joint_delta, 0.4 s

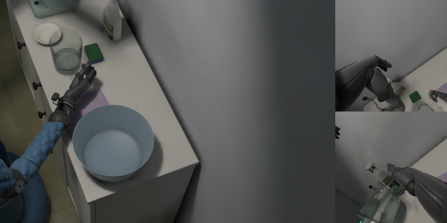R joints 19 15 -49 83 -14 10 125, 484 70 104, 6 100 0, 100 -6 0, 0, tips 67 95 79, 27 81 105, 6 85 111, -16 79 106. L joints 104 29 -70 95 67 -98 60, 564 122 446, 0 0 -100, -100 0 0, 96, tips 17 13 122, 29 -106 123, 6 -107 125, -18 -107 121. Torso joints 392. Camera 187 -981 1592, 31 43 -85, 90 -41 12

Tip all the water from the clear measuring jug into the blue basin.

R493472488499494483483500t500500500i499487493m500485493r501487492
